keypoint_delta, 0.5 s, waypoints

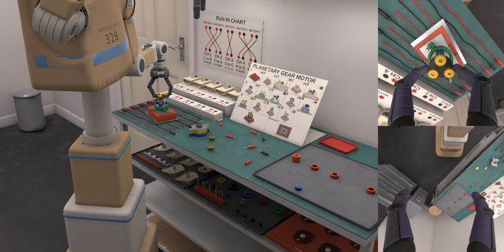R 29 170 1197, 0 100 0, 14 0 99, 126, tips 0 -74 146, 0 74 147. L -148 692 1971, 0 100 1, -100 0 10, 48, tips 0 33 146, 0 -32 147. Base. Camera 809, 0 40 92, 100 1 0

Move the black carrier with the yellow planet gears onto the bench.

R500500500500500500500500500 L516472470515500498485500500t500496499i500504499
